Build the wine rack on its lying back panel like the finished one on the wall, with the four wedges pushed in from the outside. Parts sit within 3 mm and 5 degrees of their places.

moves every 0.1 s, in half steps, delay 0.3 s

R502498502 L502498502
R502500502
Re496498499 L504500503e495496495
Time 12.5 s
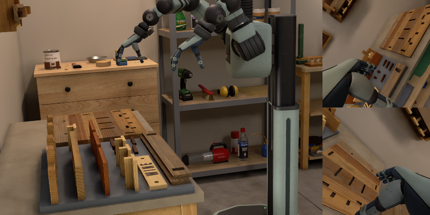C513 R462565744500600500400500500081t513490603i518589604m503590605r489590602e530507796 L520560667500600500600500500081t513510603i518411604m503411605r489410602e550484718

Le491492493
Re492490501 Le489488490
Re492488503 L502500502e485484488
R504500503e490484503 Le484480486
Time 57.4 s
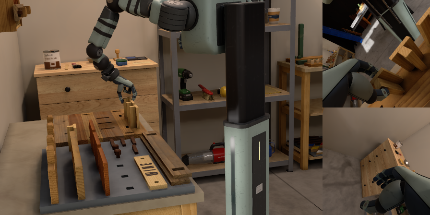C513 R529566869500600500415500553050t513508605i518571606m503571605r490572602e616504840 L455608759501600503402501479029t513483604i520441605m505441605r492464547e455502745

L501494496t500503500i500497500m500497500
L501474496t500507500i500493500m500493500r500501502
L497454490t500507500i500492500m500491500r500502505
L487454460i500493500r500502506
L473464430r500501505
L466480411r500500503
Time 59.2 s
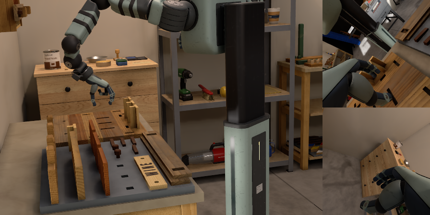C513 R529565869500600500415500553050t513508605i518571606m503571605r490572602e616504840 L433598701501600501402501479049t513491604i520430605m506430605r492466555e439499715

L464500404498498502500
L464500406
L464500408
L464500408
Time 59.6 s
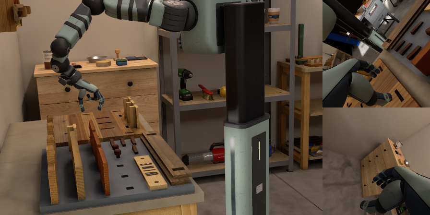C513 R529565869500600500415500553050t513508605i518571606m503571605r490572602e616504840 L426598683501600501402501479049t513491604i520430605m506430605r492466555e436503701

L467504413
L473510428
L483512449498500502500
L493508477
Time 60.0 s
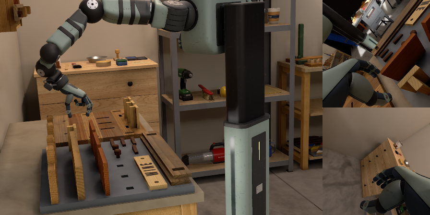C513 R529565869500600500415500553050t513508605i518571606m503571605r490572602e616504840 L419598662501600500402501479049t513491604i520430605m506430605r492466555e437509679

L499502496
hold
hold
hold
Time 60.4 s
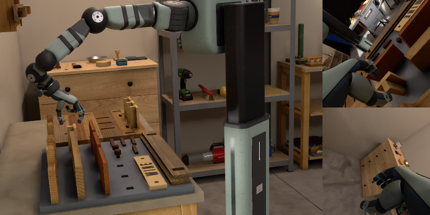C513 R529565868500600500415500553050t513508605i518571606m503571605r490572602e615503840 L414600650501600499402501479049t513491604i520430605m506430605r492466555e441517667

hold
L504498503
L505498505
hold
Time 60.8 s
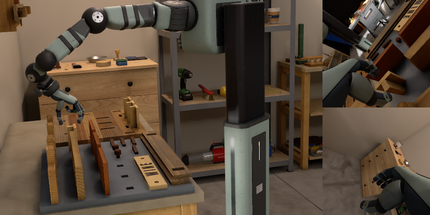C513 R529565869500600500415500553050t513508605i518571606m503571605r490572602e615503840 L414600650501600499402500479049t513491604i520430605m506430605r492466555e441517667

hold
hold
L504514499500498500500t500498500i500501500m500501500
L504530499t500495500i500502500m500502500
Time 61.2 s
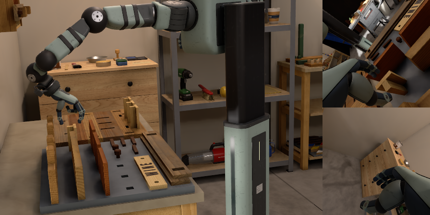C513 R529565869500600500415500553050t513508605i518571606m503571605r490572602e615503840 L415600651500600499402500479049t513491604i520430605m506430605r492466555e441516668

L504534499t501485499i500508500m500507499r500500499
L502530500t500498500i500503500m500503500r500500501
L502518500t500498500i500504500m500504500
Lt499498500i500505500m500504500r500500501
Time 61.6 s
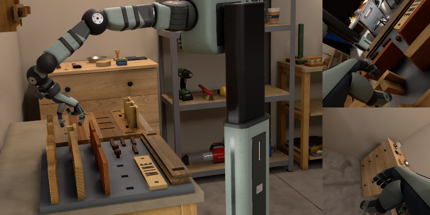C513 R529565869500600500415500553050t513508605i518571606m503571605r490572602e615504840 L415604651501600499402500478046t513490605i520431605m506431605r492466555e441519668

hold
Lt500496500i500505500m500505500
Lt501495499m500502499
Lt502482495i499509498m499507498r500500498
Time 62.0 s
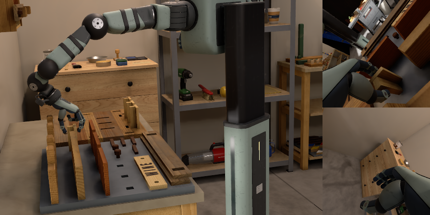C513 R529565869500600500415500553050t513508605i518571606m503571605r490572602e615503840 L415608651501600499402500478033t513483604i520438605m505437605r492466556e441522668

Lt503471490i498514496m499512496
L502496500t503474491r500500497
L502486500t502475492i499515496m500512496
L504476501t502478493i499513497m500511497r500500498
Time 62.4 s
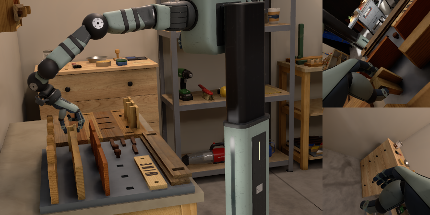C513 R529565869500600500415500553050t513508605i518571606m503571605r490572602e615503840 L415608651501600499402500478028t513481604i520440606m505440605r492466555e441522668

L504470501t502480494i499512497m500509497r500500498
L502466500t501484496i499509498m500507498r500500498
L502462500t501487497i499507498m500506498r500500498
L504460499t501490498i500506499m500505499r500500498
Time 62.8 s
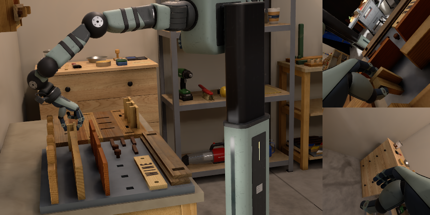C513 R529565869500600500415500553050t513508605i518571606m503571605r490572602e615503840 L415605651501600499402500478027t512480604i520441605m505440605r492466552e441519668

L504474499t501491498i500505499m500504499r500500498
Lm500503499r500499498
L502498500
Lt501489498i499506499m500504499r500499499
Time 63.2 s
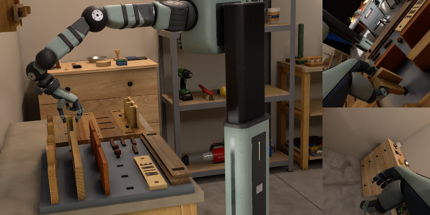C513 R529565869500600500415500553050t513508605i518571606m503571605r490572602e615503840 L415598651500600499402500478028t512481604i520441605m505440605r492466550e441514668

L502494500t501488497i499507498m499506498r500499499
L504472501t501487497
L505446505
L509430523t501486497
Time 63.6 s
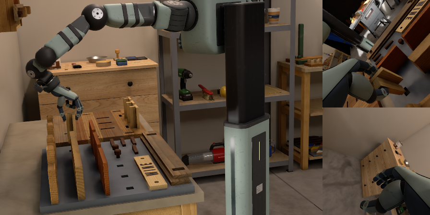C513 R529565869500600500415500553050t513508605i518571606m503571605r490572602e615503840 L415597651501600499402500478028t512481604i520440605m506440605r492465548e441514667

L518426547t501485496i499508498m500507498e496426546
L524446574t501484496e491422580
L530470595e495428600
L533488601
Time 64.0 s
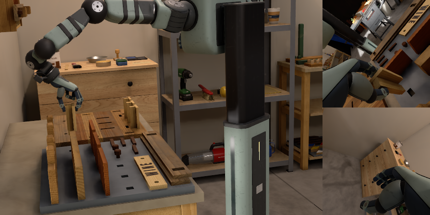C513 R529565869500600500415500553050t513508605i518571606m503571605r490572602e615503840 L415587653500600499402500478028t512480604i520441605m505440605r492464547e441506669

L535494602502500498500
L535498602502498498500
L533498599
L533498601
